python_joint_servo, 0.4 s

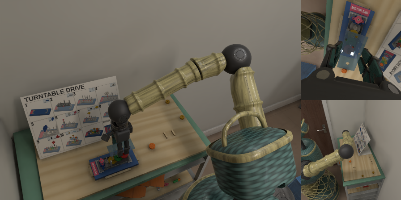R joints 125 10 73 113 -61 -70 0, 512 179 134, 0 -1 -100, 100 5 0, 55. Torso joints 483. Camera -80 359 1059, 63 -32 -71, -37 -92 8
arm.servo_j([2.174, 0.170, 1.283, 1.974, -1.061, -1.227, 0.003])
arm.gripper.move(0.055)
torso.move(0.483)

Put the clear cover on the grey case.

arm.servo_j([2.161, 0.126, 1.270, 1.961, -1.076, -1.190, 0.027])
arm.gripper.move(0.050)
